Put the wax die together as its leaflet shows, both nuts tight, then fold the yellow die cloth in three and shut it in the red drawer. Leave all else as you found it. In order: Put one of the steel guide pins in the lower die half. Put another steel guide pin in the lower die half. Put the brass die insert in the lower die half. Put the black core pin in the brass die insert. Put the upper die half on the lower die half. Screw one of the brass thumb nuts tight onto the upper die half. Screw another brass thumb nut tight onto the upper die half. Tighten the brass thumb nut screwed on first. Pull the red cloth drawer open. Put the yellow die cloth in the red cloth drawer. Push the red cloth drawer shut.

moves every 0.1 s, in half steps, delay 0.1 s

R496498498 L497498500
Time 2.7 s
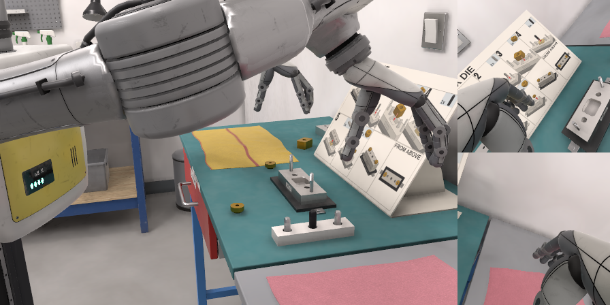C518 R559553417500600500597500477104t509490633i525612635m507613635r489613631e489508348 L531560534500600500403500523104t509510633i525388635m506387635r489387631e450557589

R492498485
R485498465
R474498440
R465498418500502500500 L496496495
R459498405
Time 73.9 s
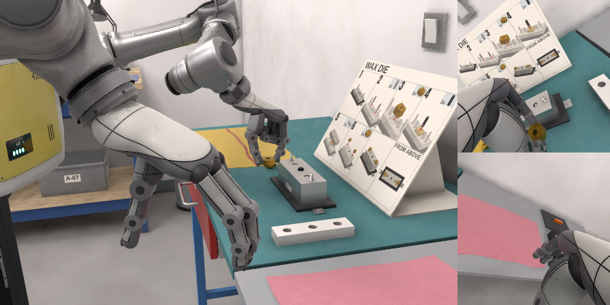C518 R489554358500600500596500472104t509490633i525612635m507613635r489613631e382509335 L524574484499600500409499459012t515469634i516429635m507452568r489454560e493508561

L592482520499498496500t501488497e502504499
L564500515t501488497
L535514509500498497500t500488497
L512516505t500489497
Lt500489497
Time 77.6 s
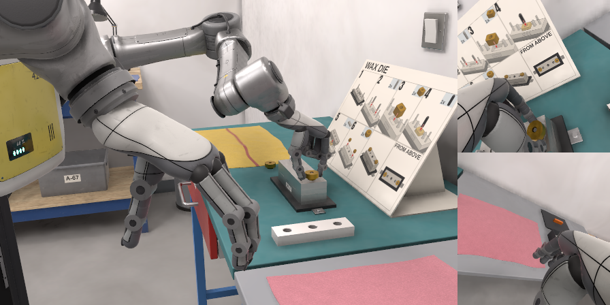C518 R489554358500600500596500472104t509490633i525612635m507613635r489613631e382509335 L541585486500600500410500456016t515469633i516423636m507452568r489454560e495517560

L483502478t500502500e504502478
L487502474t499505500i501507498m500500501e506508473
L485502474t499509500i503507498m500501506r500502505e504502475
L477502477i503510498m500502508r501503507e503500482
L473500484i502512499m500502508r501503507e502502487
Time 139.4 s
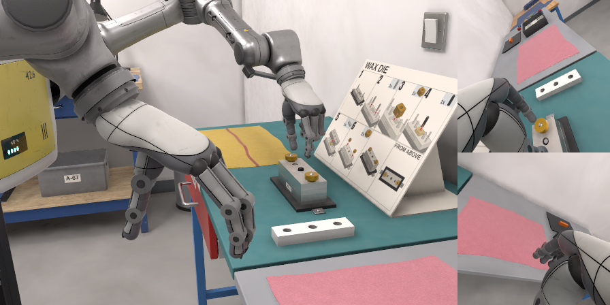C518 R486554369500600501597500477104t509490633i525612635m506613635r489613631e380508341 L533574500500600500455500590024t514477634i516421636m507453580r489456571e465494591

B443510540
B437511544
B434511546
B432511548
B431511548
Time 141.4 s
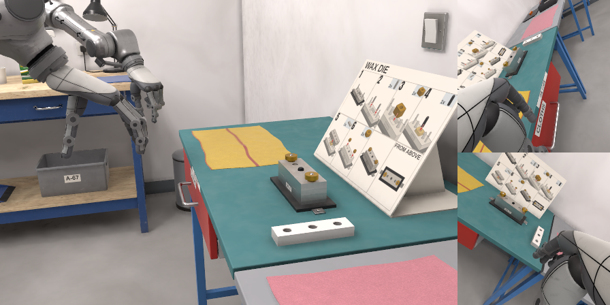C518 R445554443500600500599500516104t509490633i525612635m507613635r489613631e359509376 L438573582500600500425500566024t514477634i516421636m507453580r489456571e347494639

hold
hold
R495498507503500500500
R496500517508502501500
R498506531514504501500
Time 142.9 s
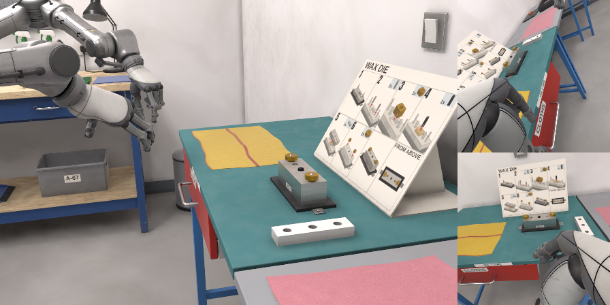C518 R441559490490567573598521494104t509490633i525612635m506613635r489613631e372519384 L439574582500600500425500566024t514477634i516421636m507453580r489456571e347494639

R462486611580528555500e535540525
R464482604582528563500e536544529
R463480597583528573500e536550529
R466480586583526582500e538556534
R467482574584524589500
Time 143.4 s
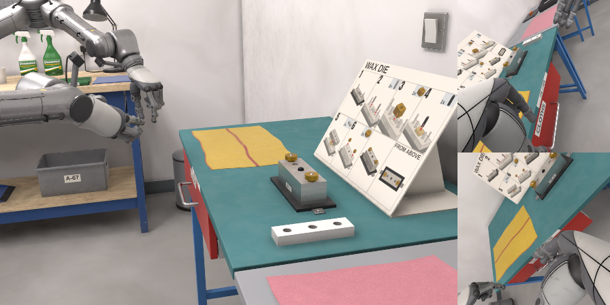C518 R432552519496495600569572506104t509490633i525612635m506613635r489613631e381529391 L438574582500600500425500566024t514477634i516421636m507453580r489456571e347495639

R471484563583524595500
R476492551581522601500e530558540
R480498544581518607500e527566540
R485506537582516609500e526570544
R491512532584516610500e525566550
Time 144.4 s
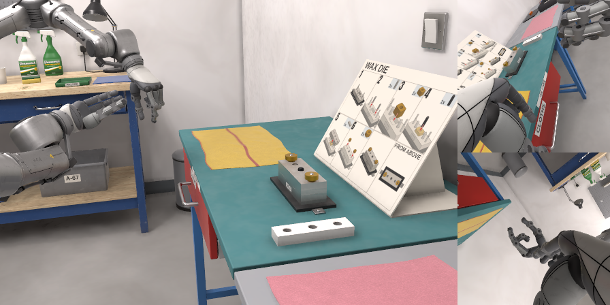C518 R432556536593478530470503595104t509490633i525612635m506613635r489613631e393554412 L438574582500600500425500566024t514477634i516421636m507453580r489456571e347494639

R495572512572530594500e512550564
R488576511568532586500e509546564
R481576509562534579500e506542561
R476574506555536569500e505538560
R471570504547536560500e502534557
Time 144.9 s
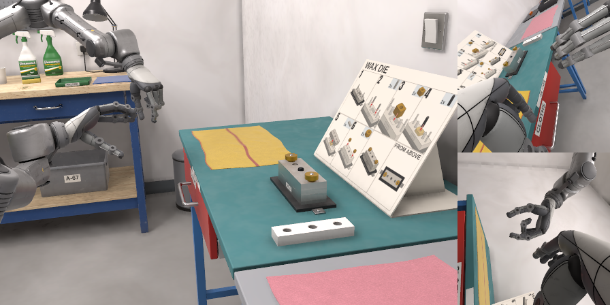C518 R430580539586550512528434570104t509490633i525612635m506613635r489613631e396568430 L438574582500600500425500566024t514477634i516421636m507453580r489456571e347494639

R467564502541536549500e499532554
R467554499534534542500e498526549
R469548498528532534500e499522544
R470538497522528528500e498518537
R473530497517524522500e498516531
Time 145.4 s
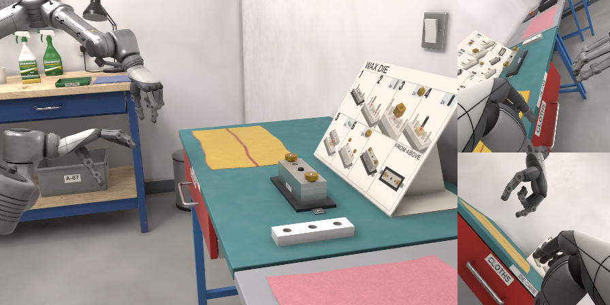C518 R421596540564576512570436532104t509490633i525612635m506613635r489613631e396575441 L438574582500600500425500566024t514477634i516421636m507453580r489456571e347494639

R478524496512518516500e499512523
R483516496508514512500e499508517
R490508498505508506500e499502511
R494502500
hold
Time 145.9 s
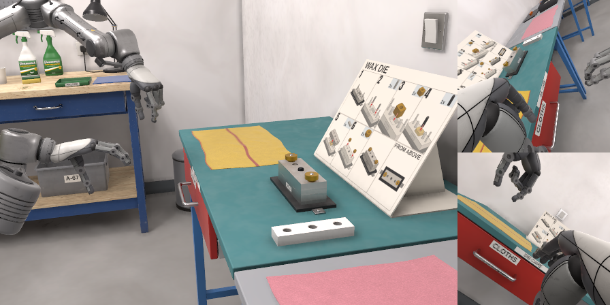C518 R417602539556582512580442517104t509490633i525612635m506613635r489613631e395577445 L438574582500600500425500566024t514477634i516421636m507453580r489456571e347494639

hold
R506500500t500502501i500498501m500497500r500498500 L484496500500506500500
R511504504t501506501i500494501m500494500r500494500 L469494501500512500500
R516506510t501508500i500491500m500491500r500491500 L453492504500520500500
R519508513t502510500i500492499m500490500r500490500 L443490505500526500500
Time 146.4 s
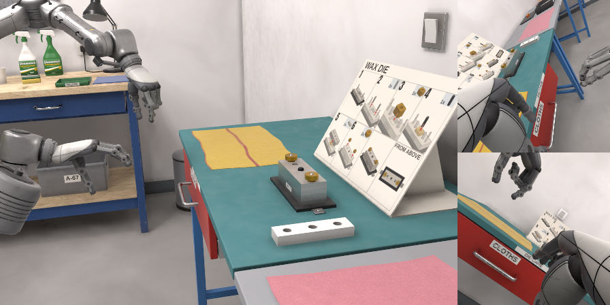C518 R418602540556582512580442517100t509493634i525608636m506610635r489611631e395577445 L436573583500600500428500569024t514477634i516421636m507453580r489456571e345495641

R526510514500502500500t502510500m500490500r500490500 L439490506500528500500
R531512518t502510500i500495499m500490500r500489500e505494512 L442490503500528500500
R534514521500500500500t502510500i500493500m500489500r500489500e506492513 L454492503500522503500
R537516521t502510500i500490500m500489500r500489500e505494514 L469494501500514503500
R540518521t502511500i500490500m500489500r500490500e503496516 L483496499
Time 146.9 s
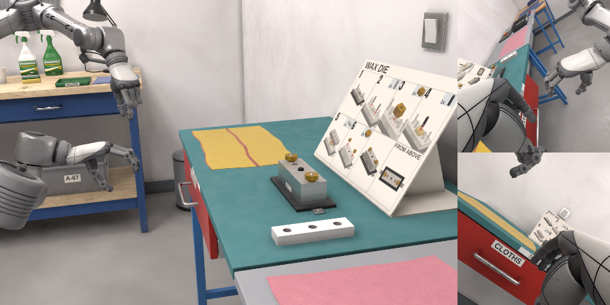C518 R427606545556582511580443516067t512510634i525595635m506591635r489591631e396576449 L421571584501600500446500584024t514477634i516421636m507453580r489456571e335498649

R541516522t502511500i500489500m500489500r500490500
R540516524t502509500i500489500m500495500r500495500
R538516522t500502500i500490500m500495500r500495500 L497498497500502500500
R538516522t500502500i500495500m500496500r500496500e503496521
R541516522t500499500i500501500m500499500e504494523 L499498498500500500500
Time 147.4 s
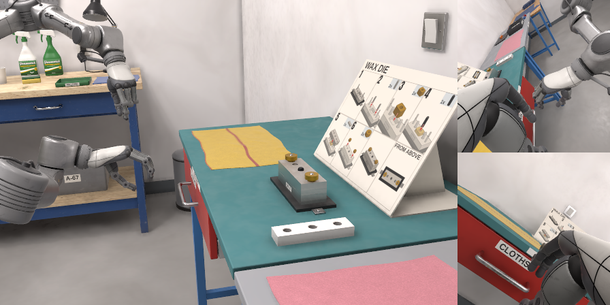C518 R438611551556582511580443516040t514522634i525578635m506579635r489580631e397576454 L420571585500600500448500585024t514477634i516421636m507453580r489456571e335498649

R541516522t501509498i500496499m500498499e503496524
R538518522t500500501i500499500m500499500e500500524
R538518519t500500501m500499500e498500525
R539522517t500511498i500494499m500496499
R535524512t500501500i500500501m500500501
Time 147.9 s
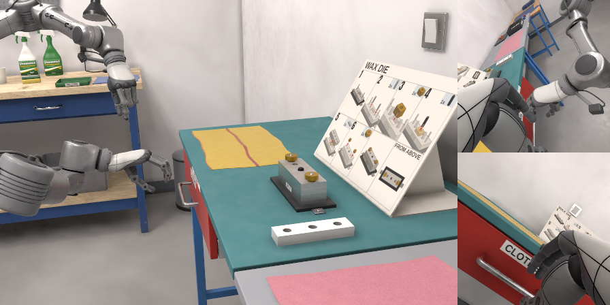C518 R449616558556582511580443516036t514525634i525576635m506576635r489577631e397576461 L420571585500600500448500585024t514477634i516421636m507453580r489456571e335498649

R531526508i500501500m500501500
R525522504
R521518500i500501500m500501500
R516516500500500500500t500499500
R514516501
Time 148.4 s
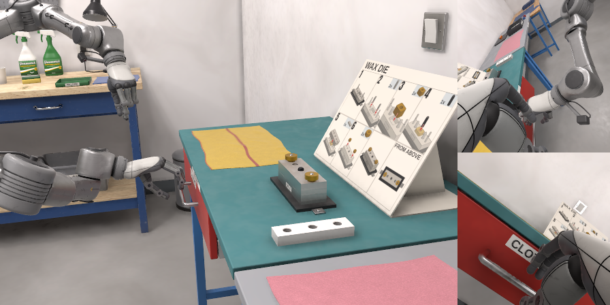C518 R457623559556582511580443516035t514526634i525576635m506577635r489577631e396577464 L420571585500600500448500585024t514477634i516421636m507453580r489456571e335498649

R511514501 L497498497
R510514499e499500511
R508514501
R510514502
R508512501
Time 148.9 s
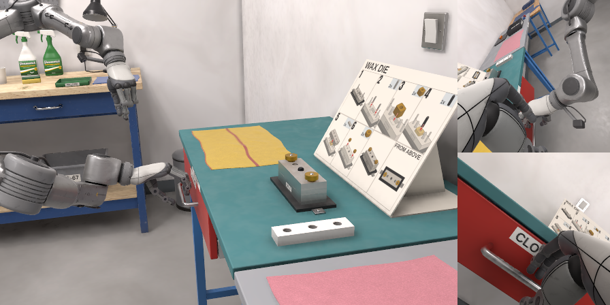C518 R460627560556582511581443517035t514525634i525576636m506577635r489577631e395578466 L420571585500600500448500585024t514477634i516421636m507453580r489456571e335498649

R504508499
R503502497
hold
hold
hold
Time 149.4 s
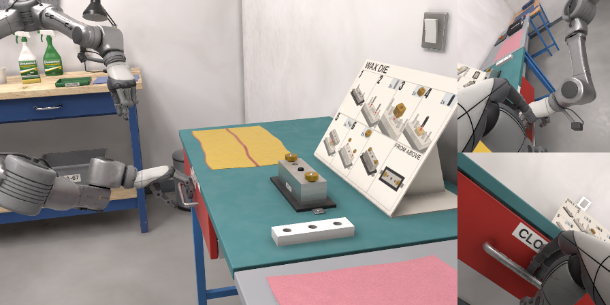C518 R461629560556582511581443517035t514525634i525576636m506577635r489577631e395579467 L420571585500600500448500585024t514477634i516421636m507453580r489456571e335498649

hold
hold
L498498494
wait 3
Rt501504500i500496500m500496500r500496500
Rt501505500i500495500m500495500r500495500
Rt501505500i500495500m500495500r500495500
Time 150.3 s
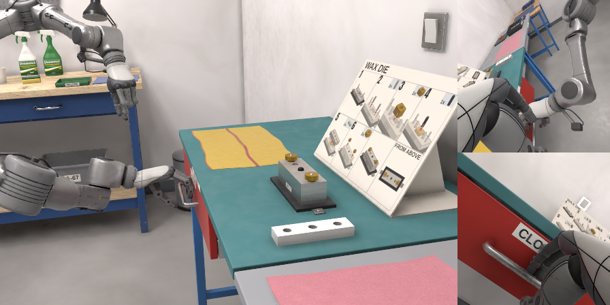C518 R461629560556582511581443517029t515528634i525573636m506574635r489574631e395579467 L420571584500600500448500585024t514477634i516421636m507453580r489456571e335498649

Rt501504500i500494500m500495500r500495500
Rt501504500i500495500m500495500r500495500
Ri500494500m500495500r500495500
Rt501504500i500494500m500495500r500495500
Rt501504500i500494500m500495500r500500499
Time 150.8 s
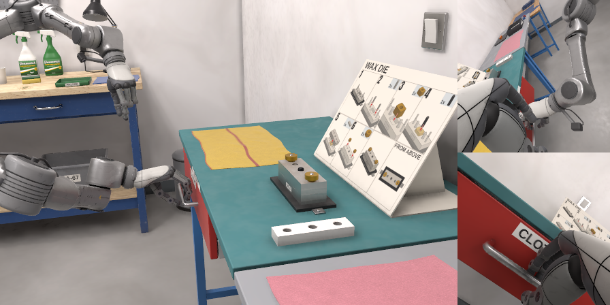C518 R461629560556582511581443517016t516534634i525565636m506566636r489568632e395579467 L420571584500600500448500585024t514477634i516421636m507453580r489456571e335498649

Rt501504500i500499499m500494499r500501500
Rt501504500i500500499m500500499
Rt501504500
R496498498t501504500
Rt501504500
Rt501504500
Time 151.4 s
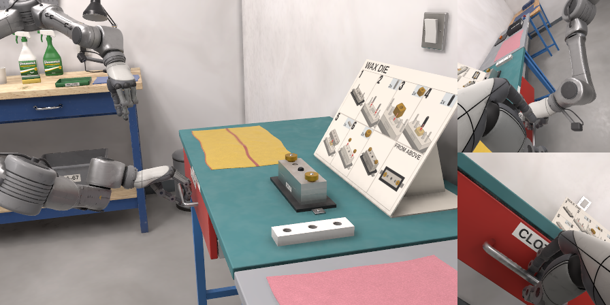C518 R461629560556582511581443517008t517541634i525565636m506566635r489569632e395579467 L420571584500600500448500585024t514477634i516421636m507453580r489456571e335498649

hold
Rt500503500
Rt500503499i499496499m500498500r500498499
Rt501511495i499491497m500496498r500497499
Rt502520491i498487495m500493497r500496499
Rt502521490i498486495m500493497r500496499
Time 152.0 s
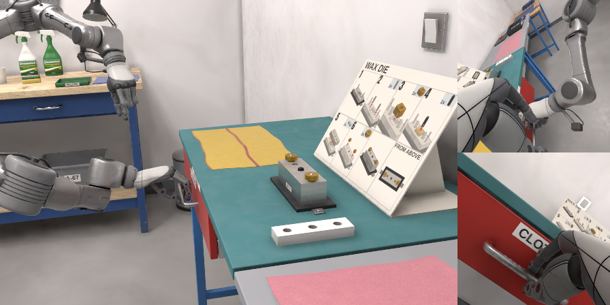C518 R461629560556582511581443517001t518547633i525564635m506565635r489568631e395579467 L420571584500600500448500585024t514477634i516421636m507453580r489456571e335498649

R490494498t501519491
R479492494t501518492r500496499
R465492491t501517492
R451492490t501517492i498486495e498506486
R436492487t501517492r500495498e497510481
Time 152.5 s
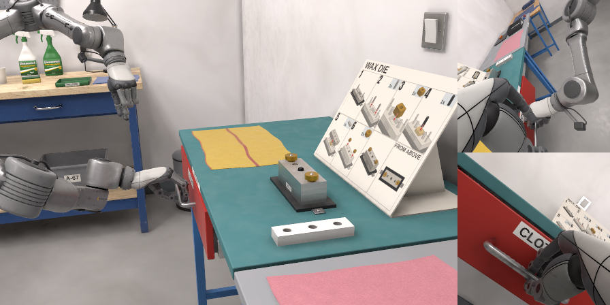C518 R457630560556582511581443517000t518549632i525563635m507563635r489567631e394580464 L420571584500600500448500585024t514477634i516421636m507453580r489456571e335497649

R420492482t501518492i498487495e493516480
R408492480t501518492r500496499e489520478
R405492480t501518492e486524481
R402492480t501518492e485524483
R402492480t501519492e484526488
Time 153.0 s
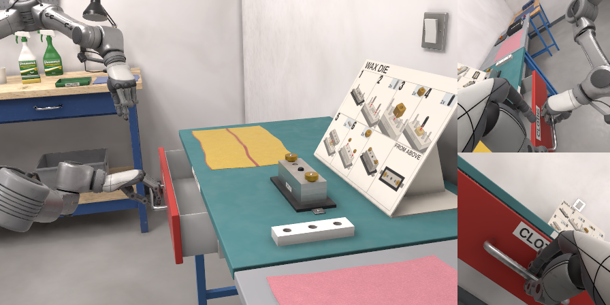C518 R439630556556582511581443517000t518548633i525562635m507563634r489566631e392584459 L420571584500600500448500585024t514477634i516421636m507453580r489456571e335498649

R402492480t501518492e481528490
R402492480t501519491r500496498e479530494
R402492480t501519491e477528499
R402492480t500519491e476530500
R403492481t500518492e474532504
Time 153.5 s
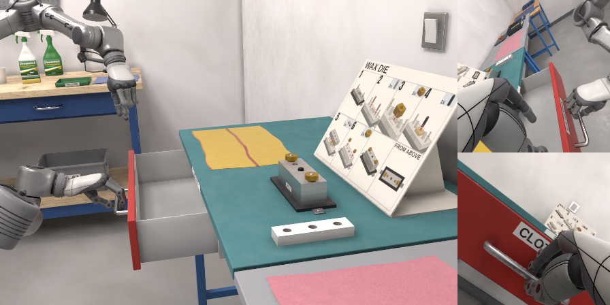C518 R414630551556582511581443517000t518548633i525562635m507562634r489566631e387592456 L420571584500600500448500585024t514477634i516421636m507453580r489456571e335498649

R402492480t500519492e460546500
R403492481t500519491r500497499e438564493
R406492481t500519491e423574491
R419492484t500519491e425566491
R438492488t500519491e435552493
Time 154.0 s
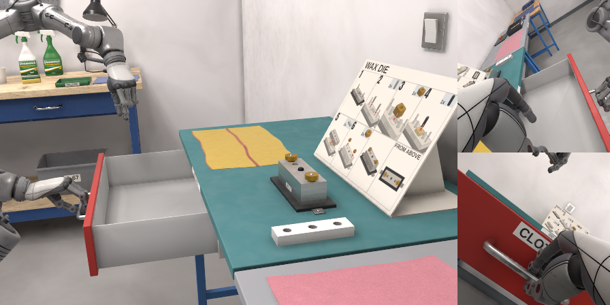C518 R389630546555582511581443517000t518548633i525562635m507562634r489566631e370609454 L420571584500600500448500585024t514477634i516421636m507453580r489456571e335498649

R461492492t500519491e456532496
Rt500519492e480514499
Rt500519492
Rt500519492
Rt500519492r500497499
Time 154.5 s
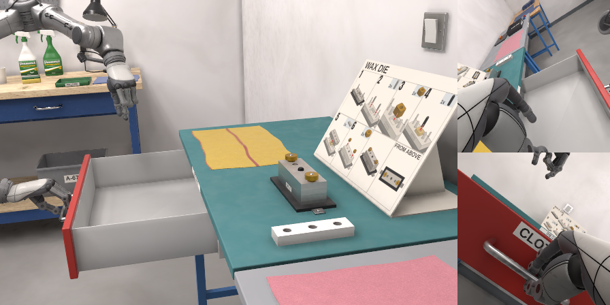C518 R382630544556582511581443517000t518547633i524561635m507562634r489566631e364613454 L420571584500600500448500585024t514477634i516421636m507453580r489456571e335498649

R499498498500500500500t500519492
Rt500519492
Rt499518492r500497499
Rt499517492r500497499
Rt499516493i499490496
Rt499507497i499495498m500499499r500499500
Rt500499500i500501500m500501500r500501500
hold
Ri500501500m500501500r500501500
Rt500500499i500501500m500501500r500501500
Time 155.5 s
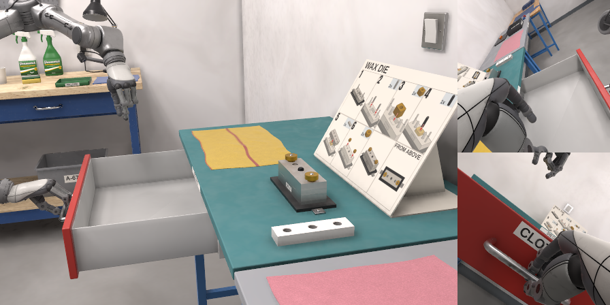C518 R382630544555583511581443517001t518546633i525563635m507563634r489566631e364613454 L420571584500600500448500585024t514477634i516421636m507453580r489456571e335498649

Ri500502500m500502500r500502500
Rt499494500i500506500m500506500r500506500
Rt497485501i500510501m500512501r500509500
Rt497481501i500512501m500512501r500511500
Rt498487501i500507501m500507501r500507500
Rr500502500
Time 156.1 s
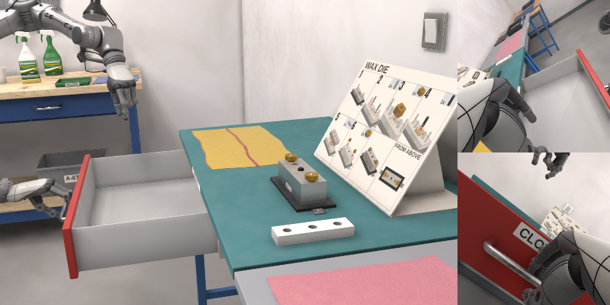C518 R382630544556582511581443517029t515529634i525575636m507575635r488577631e364613454 L420571584500600500448500585024t514477634i516421636m507453580r489456571e335498649

Ri500499500r500499500
R499484498r500498500e494504500
R497462500502500499500r500497500e484510503
R499446498e474518504
R500440494e464522502
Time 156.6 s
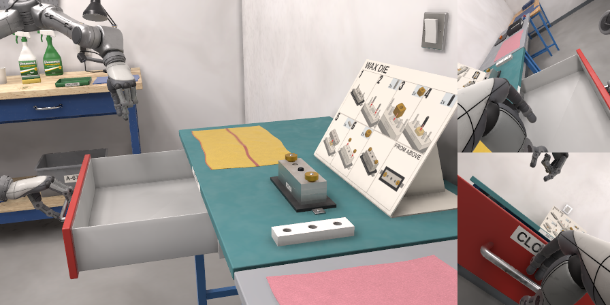C518 R382625545556582511581443517033t515526634i525575636m507575635r488576631e361615454 L420571584500600500448500585024t514477634i516421636m507453580r489456571e335498649

R508438488497494503500e466520492
R515438484495486507500e474514480
R526438475495478512500e500498470
R530436468493474517500m500499500e534478462
R534434462493472517500
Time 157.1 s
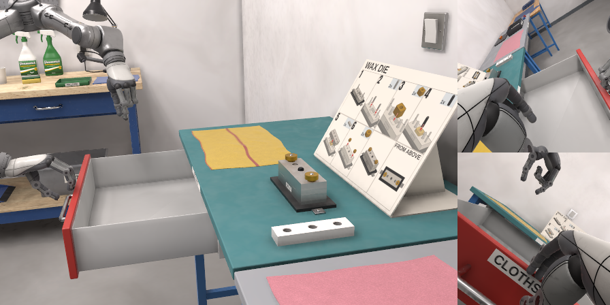C518 R386609541548587514582450528033t515526634i525575636m507576635r488575631e359616449 L420571584500600500448500585024t514477634i516421636m507453580r489456571e335498649

R533432465492472515500
R533432465490472516500
R533432465490472516500
R530434471492472515500e498506515
R529440472493474514500e428562593
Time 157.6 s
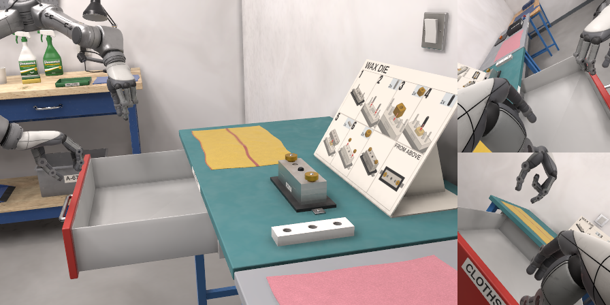C518 R394594533531594516579465550032t515526634i525575636m507575635r488575631e370607442 L420571584500600500448500585024t514477634i516421636m507453580r489456571e335498649

R521456476495482512500e423562613
R513470481497488508500e461526583
R508484488497494503500e489506542
hold
R500498497
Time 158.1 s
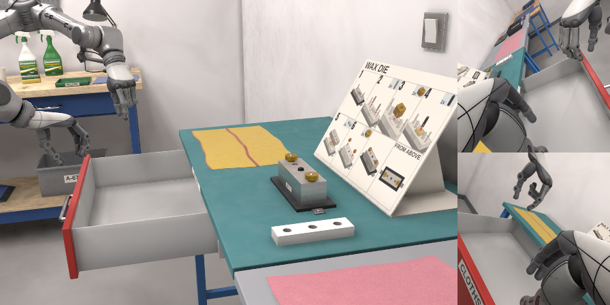C518 R398584528519597517572475564032t515526634i525575636m507575635r488575631e359616461 L420571584500600500448500585024t514477634i516421636m507453580r489456571e335498649

hold
hold
Rt500498501i500503501m500498499
Rt498489502i498514502m499487491r500493497
Rt496476501i496526501m499477473r500476481
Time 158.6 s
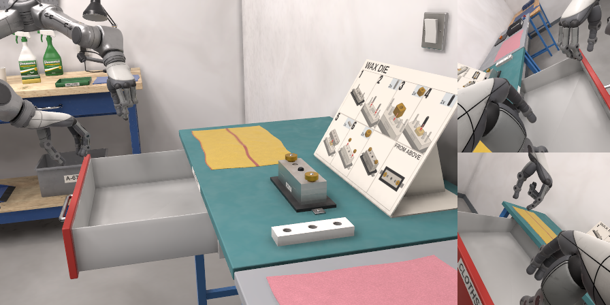C518 R399584528519597517572474564034t514525635i525577636m507573634r488575631e359616461 L420571584500600500448500585024t514477634i516421636m507453580r489456571e335498649

Rt495470499i493528499m500476455r500468458
Rt496475497i494522497m502487459r499479451
Rm501496479r501494464
Rm500500491r501501483
Ri499502499
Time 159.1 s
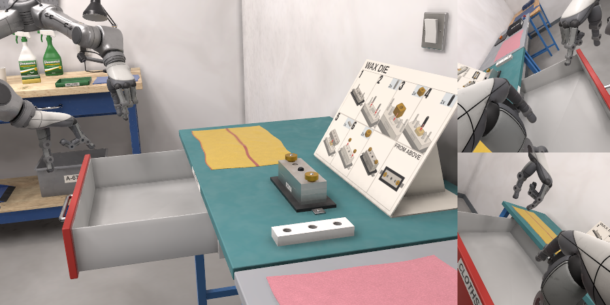C518 R399584528519597516573474564071t509491633i517610635m507547584r488543578e359616461 L420571584500600500448500585024t514477634i516421636m507453580r489456571e335498649

Rr500500498
Rr500500499 B503505500
B509516500
B517530499
B524541499
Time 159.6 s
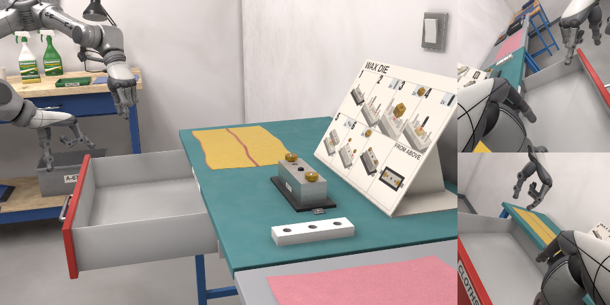C518 R399583529520597517572474564072t509490633i516608635m507547581r489543572e360616464 L420570586500600501448500585024t514477634i516421636m507453580r489456571e336498652

B528547500
B528548500
B525544499
B520534499
B513521500
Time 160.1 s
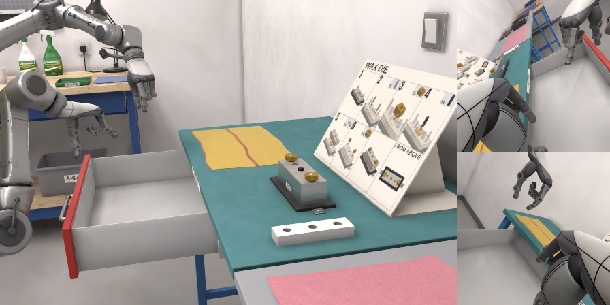C518 R409584558519597516573475564071t509490633i516608635m507547581r489543572e369616493 L430571615500600500448500585024t514477634i516421636m507453580r489456571e346498681

hold
B501502500
B500501500
B501502500
B502503500
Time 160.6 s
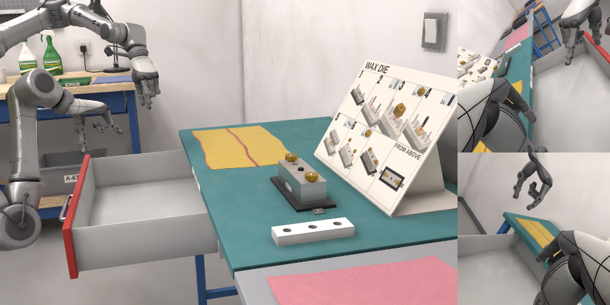C518 R410583561520597517573474564071t509490633i516608635m507547581r489543572e370616495 L431570617500600500448500585024t514477634i516421636m507453580r489456571e347498684

B503505500
B503505500
B503506500
B503506500
B504507500
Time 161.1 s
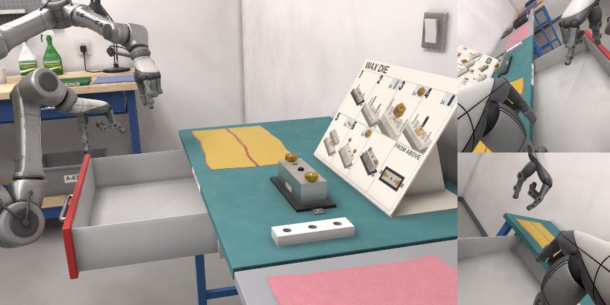C518 R411584565519597517573474564071t509490633i516608635m507547581r489543572e371616499 L432571621500600500448500585024t514477634i516421636m507453580r489456571e348498687

B505508500
B505509499
B505509499
B505509500
B506509500
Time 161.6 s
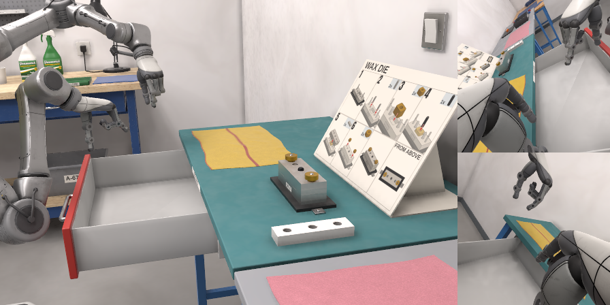C518 R412584569519597516573475564071t509490633i516608635m507547581r489543572e373616502 L434571625500600500448500585024t514477634i516421636m507453580r489456571e350498690

B506509500
B506510500
B505510500
B505509500
B505509500
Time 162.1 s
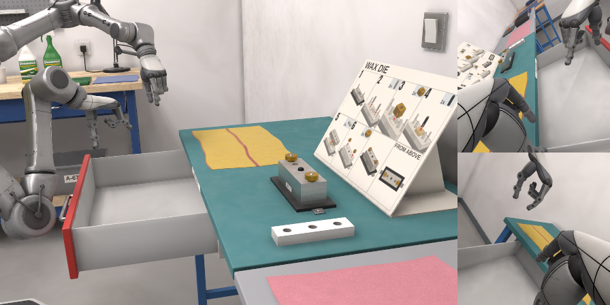C518 R414584575519597516573475564071t509490633i516608635m507547581r489543572e375616509 L436571631500600500448500585024t514477634i516421636m507453580r489456571e352498697

B505509500
B505509500
B505508500
B505508500
B504507500
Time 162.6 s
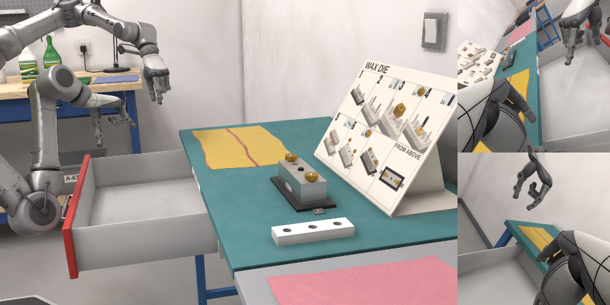C518 R416584580520597516573475564071t509490633i516608635m507547581r489543572e377616514 L438571636500600500448500585024t514477634i516421636m507453580r489456571e353498702

B504506500
B503505500
B503505500
B502504500
B502503500
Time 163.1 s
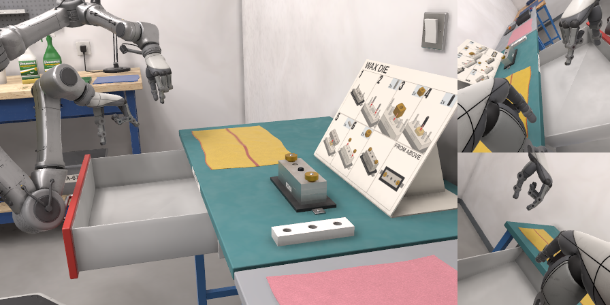C518 R417584583520597516573474564071t509490633i516608635m507547581r489543572e378616517 L439571639500600500448500585024t514477634i516421636m507453580r489456571e354498705

hold
hold
B500501500
hold
hold
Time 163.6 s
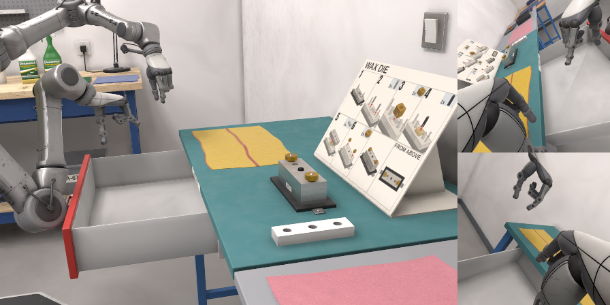C518 R417584584520597517573474564071t509490633i516608635m507547581r489543572e378616517 L439571640500600500448500585024t514477634i516421636m507453580r489456571e355498706

hold
B501501500
B501502500
B501502500
B501502500
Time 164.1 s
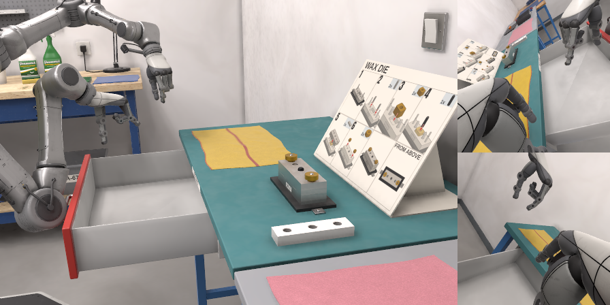C518 R418584584519597516573474564071t509490633i516608635m507547581r489543572e378616518 L439571641500600500448500585024t514477634i516421636m507453580r489456571e355498706

B502503500
B502503499
B502503500
B502503500
B502504500
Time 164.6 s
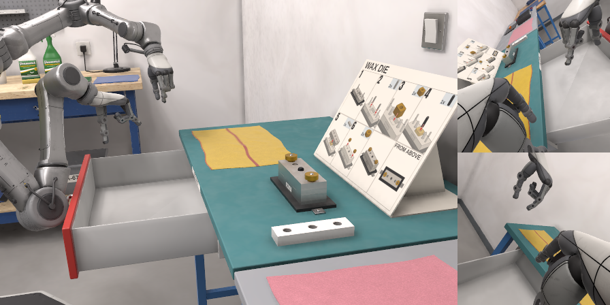C518 R418584586519597516573475564071t509490633i516608635m507547581r489543572e379616520 L440571642500600500448500585024t514477634i516421636m507453580r489456571e356498708

B502504500
B502504500
B503504500
B503504500
B503504500
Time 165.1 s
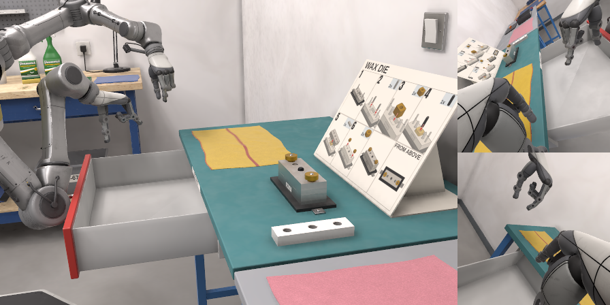C518 R419584588520597516573474564071t509490633i516608635m507547581r489543572e379616522 L440571644500600500448500586024t514477634i516421636m507453580r489456571e356498710

B502505500
B503505500
B503505500
B503505500
B503505500
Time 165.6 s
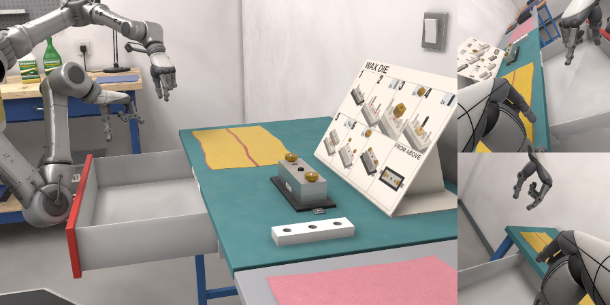C518 R420584590520597516573474564071t509490633i516608635m507547581r489543572e380616524 L441571647500600500448500586024t514477634i516421636m507453580r489456571e357498712

B503505500
B502505500
B502505500
B503505500
B503505500
